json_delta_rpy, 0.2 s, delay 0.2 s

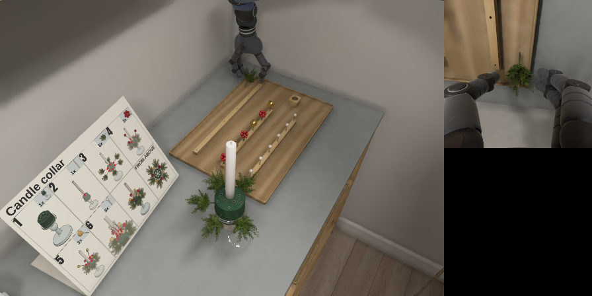R 696 -910 41, -12 -3 -99, 95 -30 -11, 72, tips 0 -48 177, 15 46 178, -15 47 178. Base. Camera 437 267 898, 21 -65 -73, -95 -30 0

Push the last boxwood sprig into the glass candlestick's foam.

{"arm": {"grip": 0.47, "thumb": {"thumb_x": 0.0, "thumb_y": 2.3, "thumb_z": -0.4}, "index": {"index_x": 0.0, "index_y": -2.5, "index_z": 0.0}, "middle": {"middle_x": 0.0, "middle_y": -2.6, "middle_z": 0.0}}}
